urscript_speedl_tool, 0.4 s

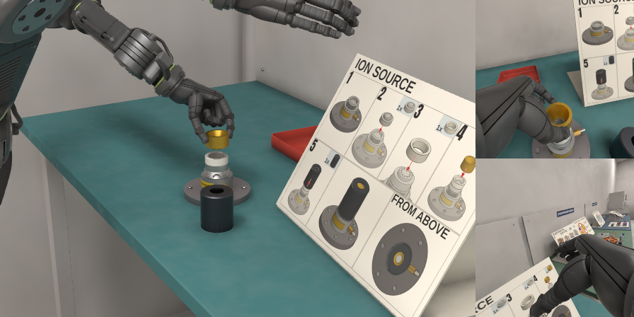R 107 188 968, 67 58 45, 68 -24 -70, 81, tips 13 -10 103, 18 89 104, 3 90 105, -11 90 102, -24 88 86. L -37 460 1287, 30 81 -51, -86 0 -51, 23, tips 12 -14 104, 13 -62 105, 5 -38 53, -9 -35 48, -18 -35 43. Base. Camera 575, 0 37 93, 100 0 0

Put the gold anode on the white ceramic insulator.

speedl(in_tool([0.000, -0.001, 0.000, 0.00, 0.00, 0.00]), a=5) # right
rq_move(0) # right
set_thumb([0.000, 0.000, 0.000]) # right
set_index([0.000, 0.000, 0.000]) # right
set_middle([0.000, 0.000, 0.000]) # right
set_ring([0.000, 0.000, 0.000]) # right
set_little([0.000, 0.000, 0.000]) # right
speedl(in_tool([-0.003, 0.000, 0.003, 0.00, 0.00, 0.00]), a=5) # left
rq_move(229) # left
set_thumb([0.000, 0.000, 0.000]) # left
set_index([0.000, 0.000, 0.000]) # left
set_middle([0.000, 0.000, 0.000]) # left
set_ring([0.000, 0.000, 0.000]) # left
set_little([0.000, 0.000, 0.000]) # left
set_base([0.000, 0.000, 0.000])
